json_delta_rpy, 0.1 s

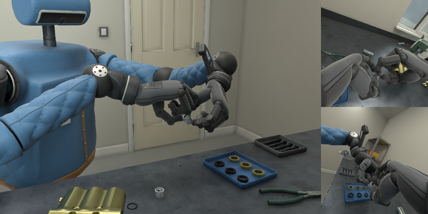R 582 -134 154, 45 39 -80, 81 19 55, 3, tips 17 32 108, 25 57 109, 6 45 64, -14 42 57. L 587 -128 137, -62 -54 -58, -74 64 20, 13, tips 17 -26 108, 26 -67 109, 6 -44 75, -13 -40 66. Camera 757 -779 365, -34 90 -27, 94 35 0

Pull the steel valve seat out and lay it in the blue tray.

{"right": {"grip": 0.00}, "left": {"position": {"x": -1.0, "y": -1.2, "z": -1.0}}}
